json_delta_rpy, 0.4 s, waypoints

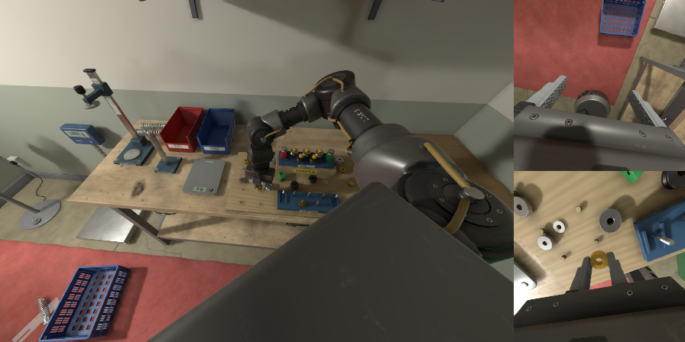R 439 -270 74, 1 0 -100, -78 -63 -1, 28. L 447 760 214, 1 0 -100, 80 -61 1, 110. Base. Head -32 52. Camera 90 -39 697, 54 -33 -78, -54 -84 -1

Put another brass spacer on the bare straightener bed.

{"right": {"position": {"x": -64.0, "y": -76.9, "z": 37.6}, "rotation": {"roll": 0.1, "pitch": 0.0, "yaw": 6.1}, "grip": 0.16}, "left": {"position": {"x": -4.4, "y": -1.0, "z": -4.4}, "rotation": {"roll": 0.1, "pitch": 0.4, "yaw": 0.0}}}
